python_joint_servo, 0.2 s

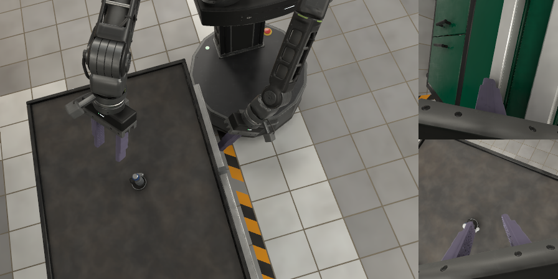R joints 8 21 -20 68 -22 60 -151, 578 -557 1112, 28 -32 -91, -76 -64 -1, 54. L joints -34 74 -8 75 59 25 -21, 541 -282 797, 12 -66 -75, -4 -75 66, 0. Torso joints 562. Camera 938 -365 1954, -35 4 -94, 27 96 -6
right.servo_j([0.133, 0.371, -0.347, 1.193, -0.392, 1.048, -2.644])
right.gripper.move(0.054)
left.servo_j([-0.599, 1.292, -0.133, 1.301, 1.034, 0.428, -0.372])
left.gripper.move(0.000)
torso.move(0.562)

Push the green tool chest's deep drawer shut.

right.servo_j([0.132, 0.370, -0.347, 1.194, -0.393, 1.048, -2.643])
left.servo_j([-0.565, 1.248, -0.114, 1.359, 1.038, 0.419, -0.416])
